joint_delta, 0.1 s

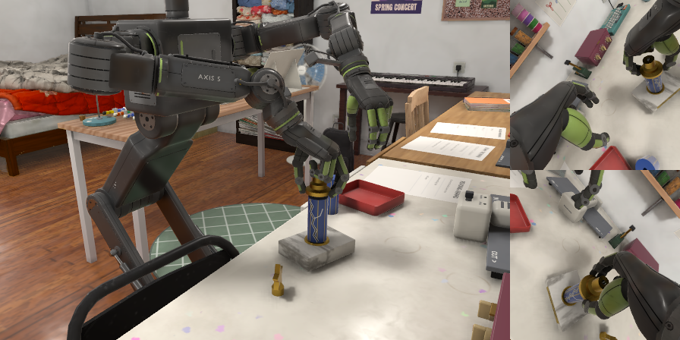R joints 91 48 -101 99 66 -49 41, 560 -175 896, 0 1 -100, 93 37 0, 43, tips 15 17 124, 24 75 125, 6 74 125, -10 40 62, -21 40 55. L joints 103 19 -106 84 -101 50 -137, 578 -11 960, -1 0 -100, -87 50 0, 58, tips 15 -10 124, 24 -83 126, 6 -83 125, -10 -40 66, -22 -39 60. Torso joints 384. Base. Camera 944 -902 1211, -56 76 -32, 81 59 -2

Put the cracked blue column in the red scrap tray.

R525505515508530473484485t501510498i499494499m500493498r500500497l500500498 L500500500501500500501501t500500500i500500500r500500500l500500500 B500500500
